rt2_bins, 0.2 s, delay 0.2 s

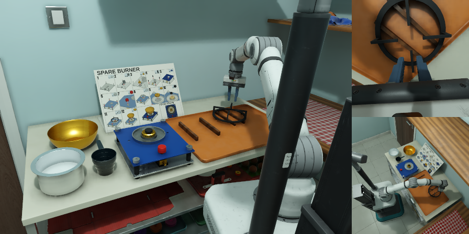R 748 -119 104, -1 0 -100, 49 87 0, 24. Base. Camera -451 436 585, 89 -18 -42, -19 -98 3

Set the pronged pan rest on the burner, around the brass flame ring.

0 128 128 123 128 128 128 200 128 128 128
